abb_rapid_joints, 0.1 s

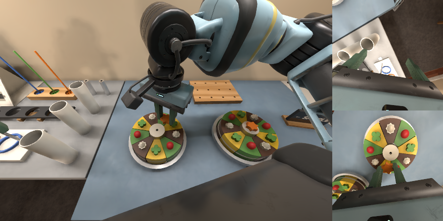R joints 135 28 -83 117 -75 96 -43, 401 -75 116, 0 0 -100, 72 70 0, 30. L joints 151 67 -86 123 117 -109 96, 380 309 194, -1 0 -100, -58 81 0, 110. Torso joints 323. Base. Head -16 50. Camera 215 -21 379, 62 -18 -77, -28 -96 0
T_ROB_R: MoveAbsJ [134.5,27.6,-82.8,117.4,-74.7,96.3,-42.9], vmax, fine, tool0;
T_ROB_R: g_MoveTo 30.3;
T_ROB_L: MoveAbsJ [150.6,66.8,-85.6,122.6,117.0,-108.6,96.4], vmax, fine, tool0;
T_ROB_L: g_MoveTo 110.0;
Set_torso [322.6];
Set_base [0.0,0.0,0.0];
Set_head [-16.1,49.9];

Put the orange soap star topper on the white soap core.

T_ROB_R: MoveAbsJ [133.8,23.1,-83.3,116.4,-75.9,94.9,-39.7], vmax, fine, tool0;
T_ROB_R: g_MoveTo 25.3;
T_ROB_L: MoveAbsJ [150.6,66.7,-85.7,122.6,117.0,-108.5,96.5], vmax, fine, tool0;
